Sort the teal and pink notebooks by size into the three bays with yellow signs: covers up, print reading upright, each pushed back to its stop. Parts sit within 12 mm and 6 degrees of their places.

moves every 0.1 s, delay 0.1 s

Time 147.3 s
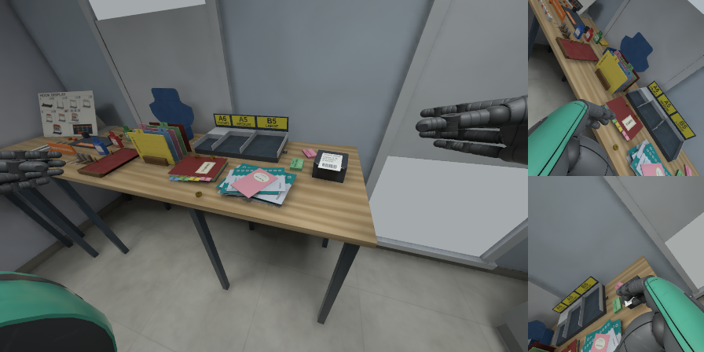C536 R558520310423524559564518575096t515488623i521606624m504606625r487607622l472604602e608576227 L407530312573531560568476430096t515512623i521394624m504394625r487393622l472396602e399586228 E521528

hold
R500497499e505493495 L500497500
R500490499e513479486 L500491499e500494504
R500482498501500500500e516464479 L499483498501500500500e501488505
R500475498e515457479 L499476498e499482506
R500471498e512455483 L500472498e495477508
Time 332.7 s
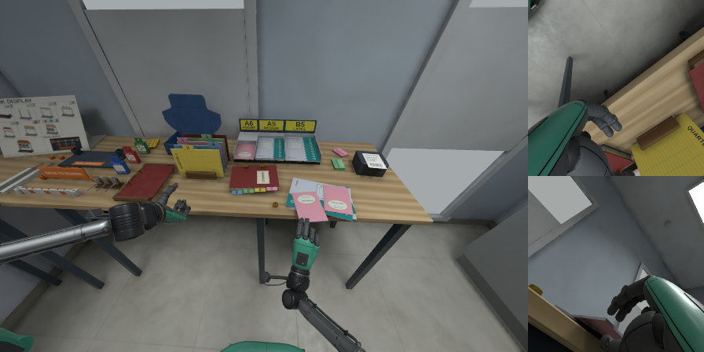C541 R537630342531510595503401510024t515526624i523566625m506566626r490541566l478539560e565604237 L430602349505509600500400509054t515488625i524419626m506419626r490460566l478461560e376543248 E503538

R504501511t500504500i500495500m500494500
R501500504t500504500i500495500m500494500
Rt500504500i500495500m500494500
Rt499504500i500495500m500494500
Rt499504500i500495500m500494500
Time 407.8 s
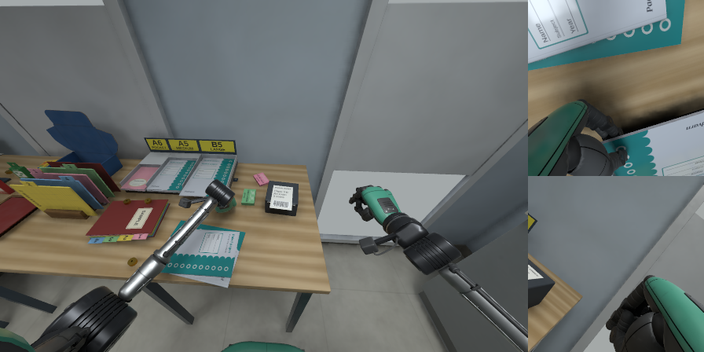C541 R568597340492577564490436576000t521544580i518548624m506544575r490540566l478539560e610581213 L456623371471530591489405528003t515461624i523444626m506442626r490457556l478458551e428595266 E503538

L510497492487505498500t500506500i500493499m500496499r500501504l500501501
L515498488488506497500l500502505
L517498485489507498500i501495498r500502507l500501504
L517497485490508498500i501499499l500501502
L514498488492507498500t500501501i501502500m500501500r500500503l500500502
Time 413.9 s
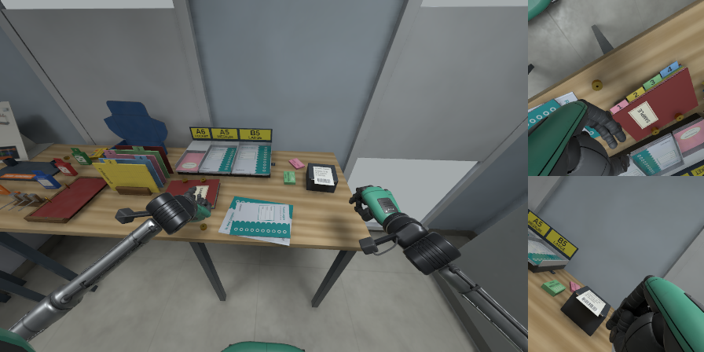C541 R568597340492577564490436576000t521544580i518548624m506544575r490540566l478539560e612581215 L447598346488514598498401514015t515468625i524438625m506438626r490459566l478461559e401586248 E503538

B479529500
B482524499
B486519500
B489514500
B494508500
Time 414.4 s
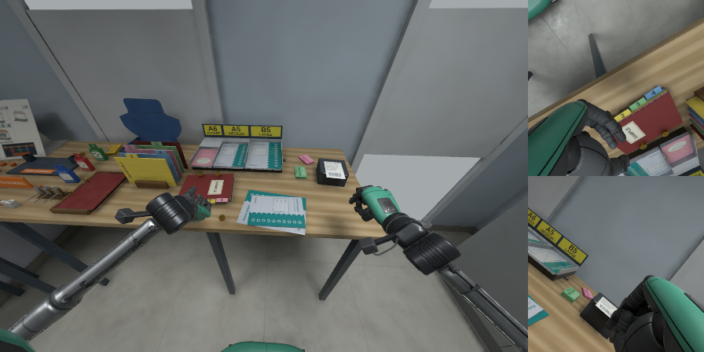C541 R568597340492576564490436576000t521544580i518548624m506544575r490540566l478539560e611581214 L447597346488514598498401514015t515468625i524438625m506438626r490459566l478461559e400586248 E503538

hold
hold
hold
hold
hold
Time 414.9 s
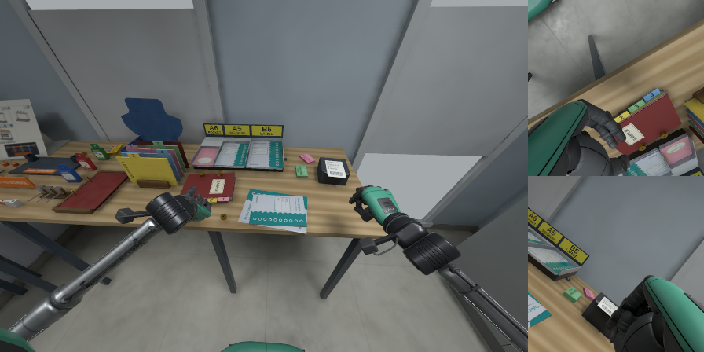C541 R568597339492577564490436576000t521544580i518548624m506544575r490540566l478539560e609581213 L446598346488514598499401514015t515468625i524438625m506438626r490459566l478461559e398586246 E503538

hold
hold
hold
R494503504500499500500 L504504495500503500500t500502500i500499501m500498500
R485506508499498500500 L508509487501506500500t500508500i500493501m500493500
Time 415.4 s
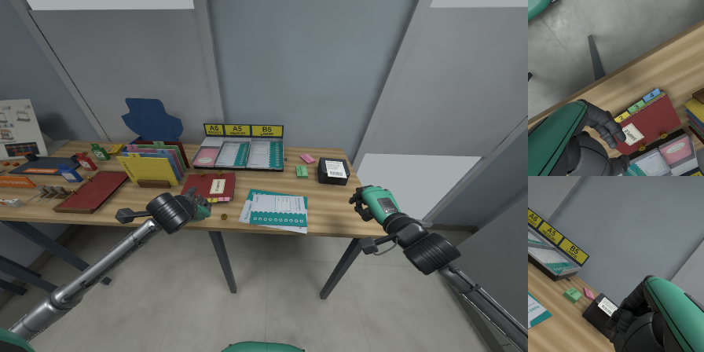C541 R568597340492577564490436576000t521544580i518548624m506544575r490540566l478539560e610581213 L447598346488514598498401514015t515468625i524438625m506438626r490459566l478461559e399586247 E503538

R472511514499496500500 L514517476501511500500t500513500i500488500m500488500
R462514519498494500500 L518523469502514499500t500516500i500484500m500484500
R457517522498493499500 L521527465502517499500t500513500i500487500m500487500
R457517523498493499500 L523527464502517499500
R456518523498493500500 L524528464501517500500e488487476
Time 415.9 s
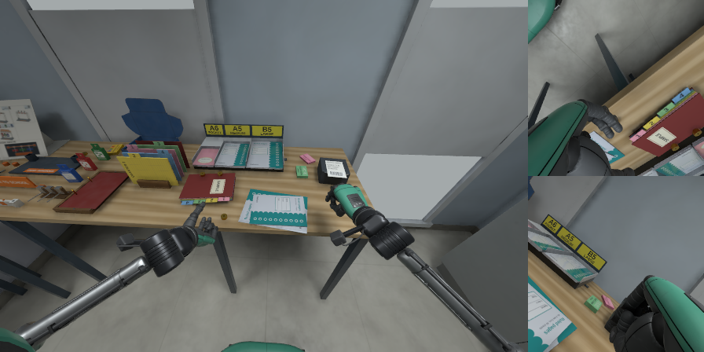C541 R551604349487578561483438576000t521544580i518548624m506544575r490540566l478539560e604588225 L456608332511511599501401511051t515486625i524420626m506420626r490459566l478461559e392581236 E503538

R456517523498493500500 L524528466502517500500e492489480
R456517522498494500500 L525529472502517500500e496494485
R456518522498494500500 L528530477501517499500e502502491
R456518523498493500500 L531531484501516499500e508510497
R457518523498493499500 L533532490501515499500
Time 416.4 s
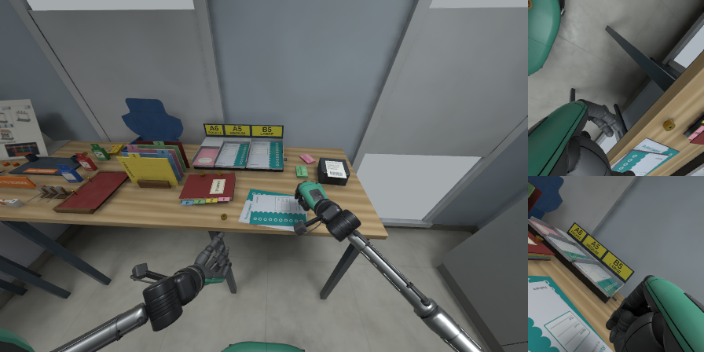C541 R526614362480581556473441576000t521544580i518548624m506544575r490540566l478539560e590595246 L473625316542508591502400507054t515488625i524419626m506418626r490459566l478461559e390579226 E503538

R458518522499494499500 L535533495502514500500
R460520521499495500500 L536533498501513500500
R464522518 L529526499501511500500
R471523514499498500500 L521518500500508500500
R483520507 L511510500500505500500
